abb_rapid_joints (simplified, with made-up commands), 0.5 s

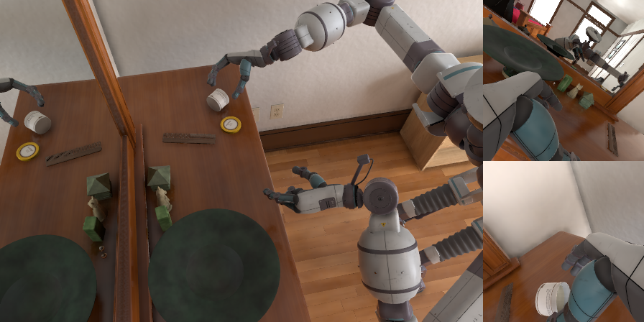R joints 138 87 -97 117 49 -45 117, 782 -461 65, 61 52 -59, 65 -76 0, 85, tips 21 5 153, 30 111 155, 6 110 155. L joints 90 33 -44 138 23 -87 122, 688 -26 110, 45 -79 -42, -87 -50 0, 59, tips 21 -4 153, 21 -112 155, 9 -54 92. Torso joints 276. Camera 900 469 983, -11 -55 -83, -98 19 0
T_ROB_R: MoveAbsJ [137.9,86.8,-97.4,116.9,49.5,-44.6,116.6], v10, fine, tool0;
T_ROB_R: g_MoveTo 85.2;
T_ROB_R: Set_thumb [21.1,5.1,153.3];
T_ROB_R: Set_index [29.9,111.0,154.8];
T_ROB_R: Set_middle [5.7,110.5,154.6];
T_ROB_L: MoveAbsJ [90.0,32.8,-43.7,137.5,22.6,-87.3,122.5], v10, fine, tool0;
T_ROB_L: g_MoveTo 58.9;
T_ROB_L: Set_thumb [20.9,-3.5,152.8];
T_ROB_L: Set_index [21.5,-111.9,155.0];
T_ROB_L: Set_middle [8.6,-53.9,92.5];
Set_torso [276.2];

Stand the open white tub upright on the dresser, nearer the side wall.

T_ROB_R: MoveAbsJ [141.2,82.6,-104.9,115.1,44.1,-42.8,122.9], v100, fine, tool0;
T_ROB_R: g_MoveTo 84.0;
T_ROB_R: Set_thumb [21.6,5.8,153.3];
T_ROB_R: Set_index [29.9,109.7,154.8];
T_ROB_R: Set_middle [5.7,109.9,154.6];
T_ROB_L: MoveAbsJ [90.0,32.8,-43.7,137.6,22.6,-87.3,122.5], v10, fine, tool0;
T_ROB_L: g_MoveTo 58.6;
T_ROB_L: Set_index [20.8,-111.6,155.0];
T_ROB_L: Set_middle [8.7,-54.2,92.1];
